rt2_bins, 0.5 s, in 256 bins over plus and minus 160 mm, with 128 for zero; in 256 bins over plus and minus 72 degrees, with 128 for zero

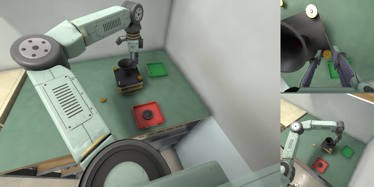R 754 -128 117, -1 1 -100, 96 -28 -1, 31. Base. Head -15 52. Camera 228 -20 520, 60 -16 -79, -26 -96 0

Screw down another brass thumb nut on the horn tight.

0 127 128 129 127 127 134 224 128 128 128 128 128
